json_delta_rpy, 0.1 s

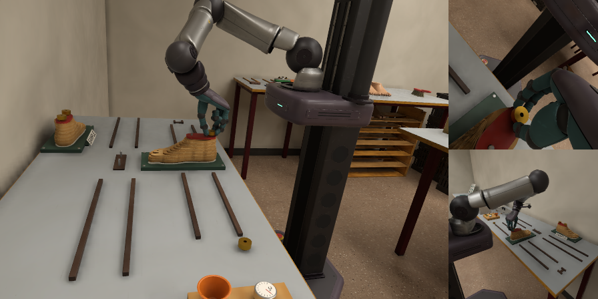R 371 99 103, 0 -1 -100, -94 -33 0, 16, tips 11 31 124, 24 61 125, 7 63 125, -10 41 57, -22 40 52. Base. Camera 560 948 378, -25 -90 -35, -97 23 10

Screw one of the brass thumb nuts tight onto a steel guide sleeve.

{"arm": {"position": {"x": -0.8, "y": 0.6, "z": -0.1}, "rotation": {"roll": 0.4, "pitch": 0.1, "yaw": -0.9}, "grip": 0.01, "little": {"little_x": -0.4, "little_y": 1.0, "little_z": -0.7}}}
